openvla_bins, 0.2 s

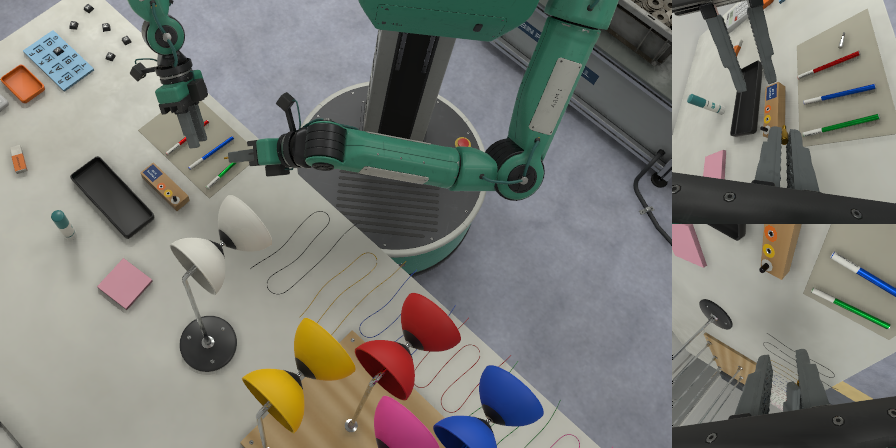R -272 -167 1467, 22 87 44, 27 -48 83, 23. L -193 -131 1471, -84 5 55, 54 -10 83, 7. Camera 1437, 6 -40 -91

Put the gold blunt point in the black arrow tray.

146 130 132 140 155 126 54 128 128 128 128 128 128 1
